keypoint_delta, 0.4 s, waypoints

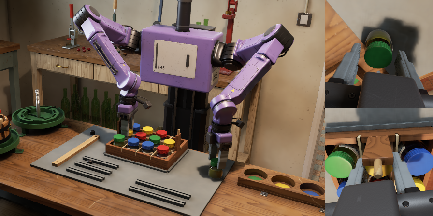R -101 707 1538, 0 100 0, 30 0 95, 43. L 237 716 1340, 0 100 0, -35 0 94, 60. Base. Camera 789, 2 36 93, 100 -6 0

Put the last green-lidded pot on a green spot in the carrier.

R500501500495500486505500514 L500501500510499475491499525 B500500501
